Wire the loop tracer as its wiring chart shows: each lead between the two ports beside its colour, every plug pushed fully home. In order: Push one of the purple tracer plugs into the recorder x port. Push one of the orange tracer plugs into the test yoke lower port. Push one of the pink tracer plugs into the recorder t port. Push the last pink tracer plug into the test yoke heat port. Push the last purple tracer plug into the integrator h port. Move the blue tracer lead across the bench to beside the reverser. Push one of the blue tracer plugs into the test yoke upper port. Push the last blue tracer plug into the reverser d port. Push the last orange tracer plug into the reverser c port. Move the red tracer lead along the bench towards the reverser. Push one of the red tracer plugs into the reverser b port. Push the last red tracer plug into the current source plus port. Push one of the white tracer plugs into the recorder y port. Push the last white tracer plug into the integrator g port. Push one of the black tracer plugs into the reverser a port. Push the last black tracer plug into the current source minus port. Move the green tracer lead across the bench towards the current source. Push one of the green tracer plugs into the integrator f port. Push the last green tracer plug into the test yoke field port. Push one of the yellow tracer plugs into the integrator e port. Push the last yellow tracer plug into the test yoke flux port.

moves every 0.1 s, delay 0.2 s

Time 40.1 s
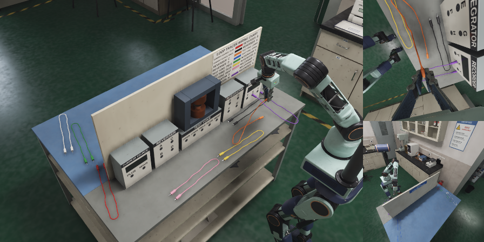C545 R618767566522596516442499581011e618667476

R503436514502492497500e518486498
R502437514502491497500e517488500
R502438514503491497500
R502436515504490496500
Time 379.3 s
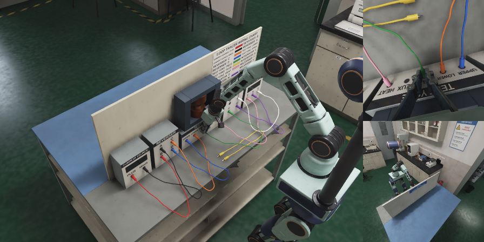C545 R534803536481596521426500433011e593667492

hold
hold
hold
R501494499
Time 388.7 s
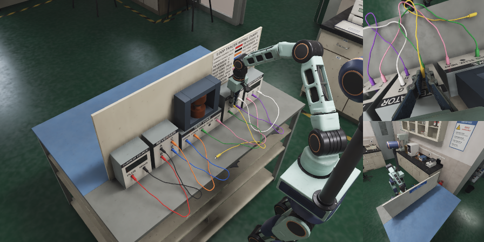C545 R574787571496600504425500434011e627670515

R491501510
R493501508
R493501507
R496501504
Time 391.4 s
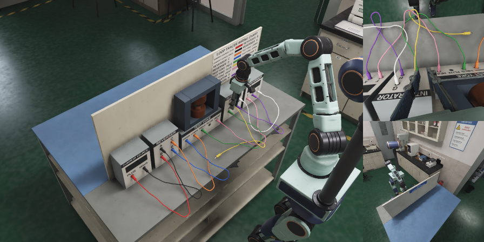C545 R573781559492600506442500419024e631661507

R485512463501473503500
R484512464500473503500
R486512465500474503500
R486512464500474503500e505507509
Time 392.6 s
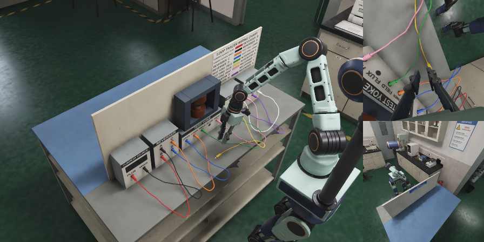C545 R554797512480597487554500416024e632667513

R496516491499493501500
R498509496
hold
hold
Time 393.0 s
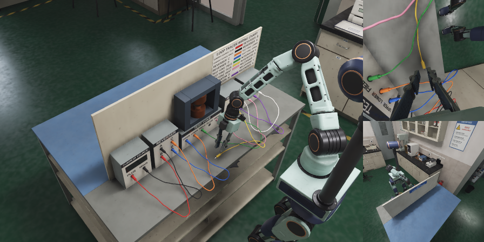C545 R552803506481597483567500426024e627673518

hold
R499507499
R499513498
R498517498
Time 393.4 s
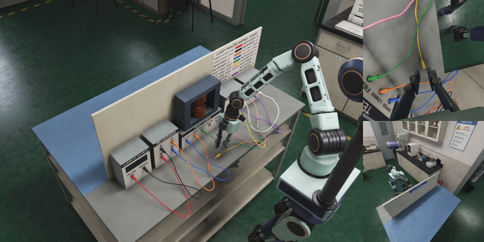C545 R552804506481597483566500425024e627673518

R499519499
R500519499
R500516500
R500512500
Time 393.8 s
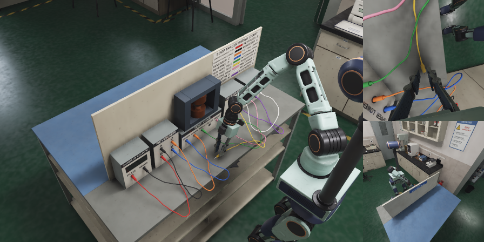C545 R551812505481597483567500425024e623677519

R500509500
R500506500
hold
hold
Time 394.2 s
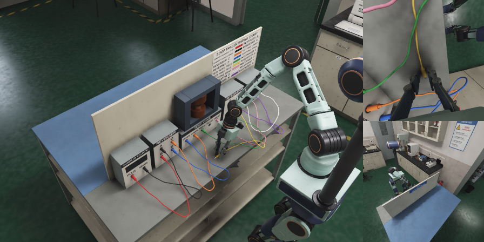C545 R551816505481597483566500425024e620680521

R500503500500500500490
R500503500500500500490
R500503500500500500490
R499503500500500500483
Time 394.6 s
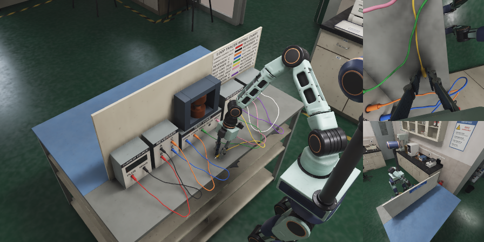C545 R551816505481597483566500425022e620680521

hold
hold
hold
hold
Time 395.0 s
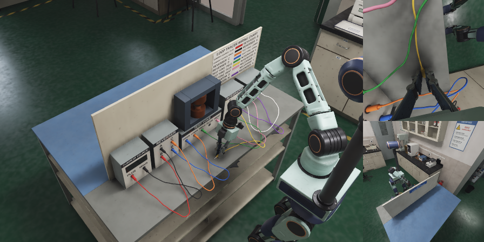C545 R551816505481597483566500425012e619680521

R499496500
R499485500
R500471500500501500500e516484494
R502461501500503500500e522478491
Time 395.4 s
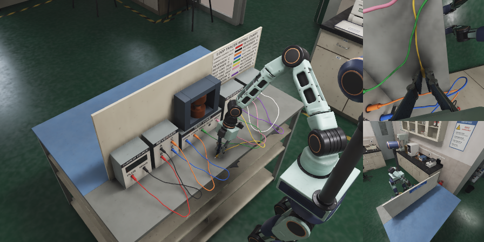C545 R551815505481597483566500425011e620680520

R502464506500509500500e519477487
R502478511500518499500e509480485
R502492514499525499500e500484486
R503498516500527500500
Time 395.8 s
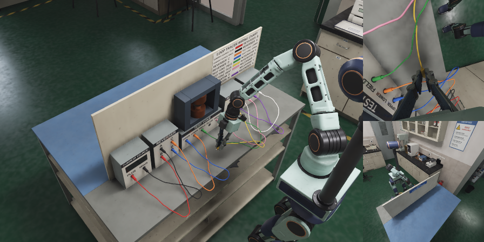C545 R552801507479597486559501419011e627671516

R503499517500526500500
R503499517500526499500
R502499517500527499500
R502499516501526499500
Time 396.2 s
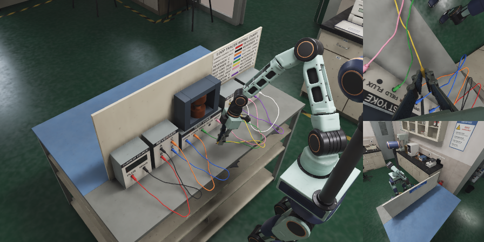C545 R553799514476597494522500403011e626665510

R502499516501526499500
R502499517500527499500
R501500517500526499500
R501500518500526499500
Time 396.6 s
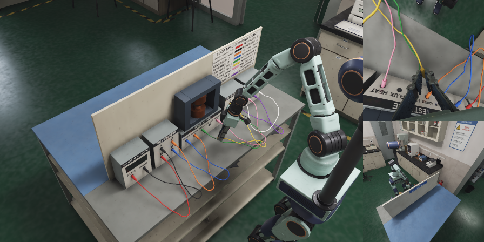C545 R554799521476597504483500402011e619660502

R501501518500526499500
R500502518501526500500
R499504517502523501500
R497506517503519503500
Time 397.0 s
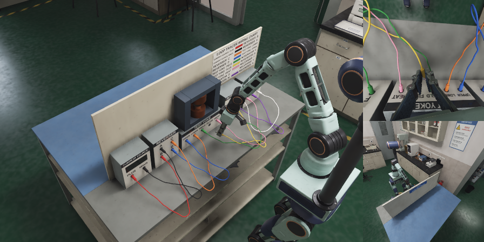C545 R554799529480597512446500416011e612659497

R494508517503514503500
R490508516502508502500
R491506512
hold
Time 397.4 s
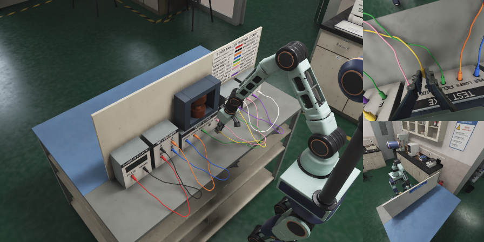C545 R552802536481596520426500432011e603660493

hold
hold
hold
R497500504
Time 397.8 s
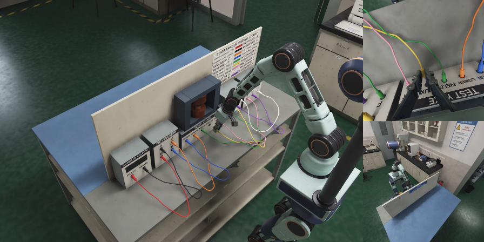C545 R550803538481596521425500433011e601663494

R494499507
R493499507
R493499507
R493499508
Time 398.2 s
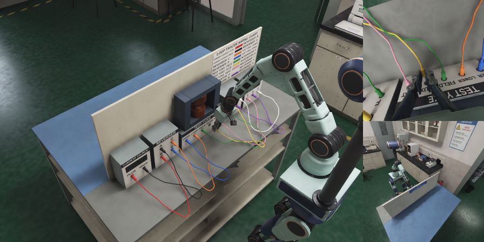C545 R549803540481596521426500433011e601663495

R493500508
R493500507
R493500508
R492500509
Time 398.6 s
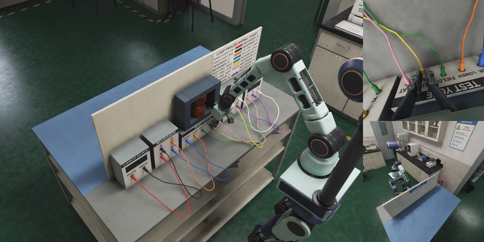C545 R546803543481596521425500433011e601665497

R492500509
R490501511
R491501510
R491501510
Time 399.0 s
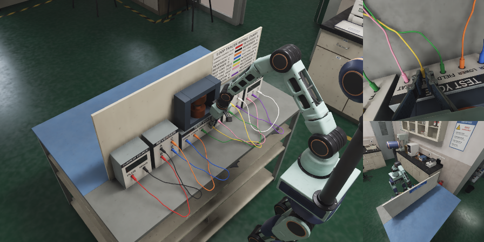C545 R544803545482596520426500433011e600667498

R492501509
R495501506
R498501502
R500501500
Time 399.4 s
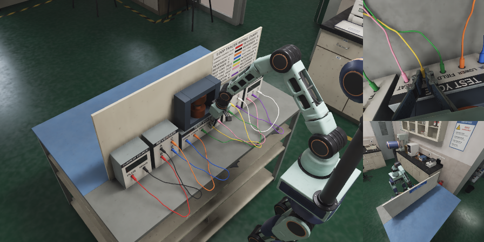C545 R544803545483597519426500433011e600667499

R501501499
hold
R501500499
hold
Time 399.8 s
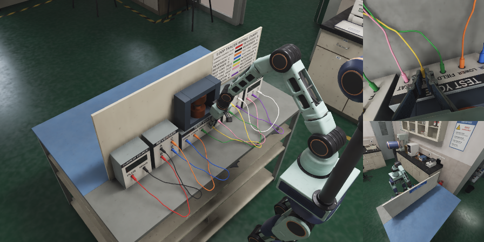C545 R544803545481596521426500433011e600666498

hold
R501500499500500500514
R501500499500500500513
hold
hold
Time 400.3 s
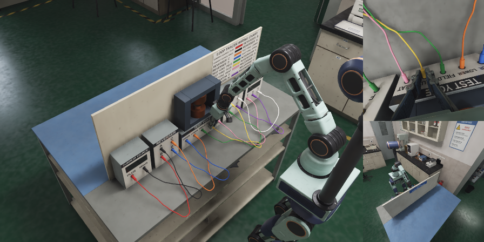C545 R545803545481596521426500433019e600666498

R501494499500500500516
R503482497
R508471491499500499500
R516464484
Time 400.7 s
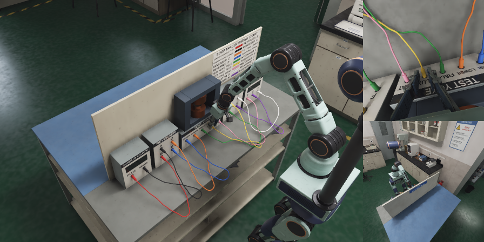C545 R545801545481596521426500433029e601665497

R521460478498500498500e532471479
R525456475497500497500
R526455474496500496500
R525456474496500496500
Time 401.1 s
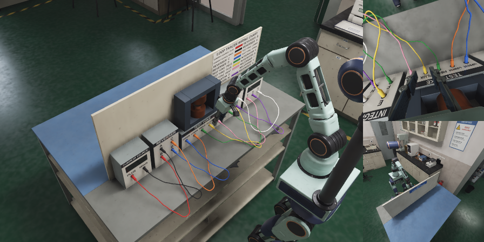C545 R552785537483597519425500433040e611655490

R523459476496500497500
R521464479496500497500
R517471483
R513478487
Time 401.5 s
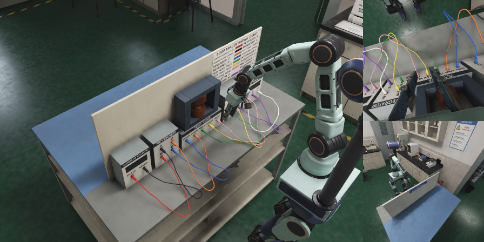C545 R563766526487598515425500434040e625644476

R509486491
hold
hold
hold
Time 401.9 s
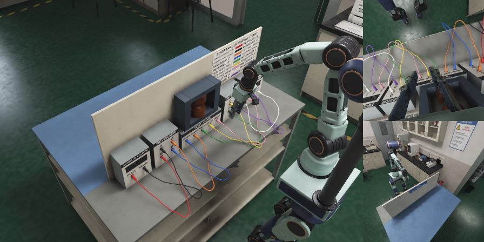C545 R568758521488598514425500434040e631640465

R500500500
hold
hold
hold
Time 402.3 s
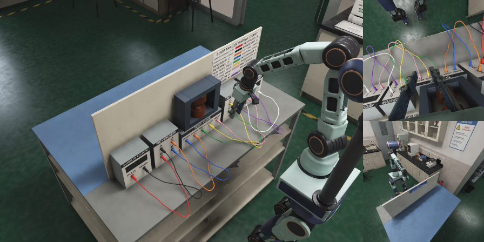C545 R568758521488598513425500434040e631640465

hold
hold
hold
hold
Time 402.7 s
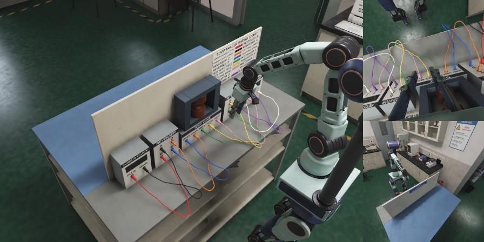C545 R568758521488598513425500434040e631640465

hold
hold
hold
hold
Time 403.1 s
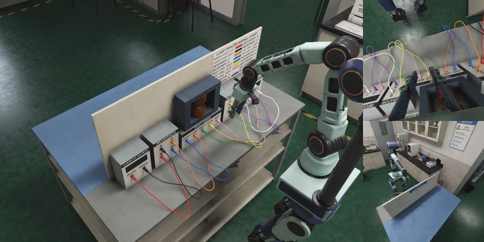C545 R568758521488598513425500434040e631640465

done
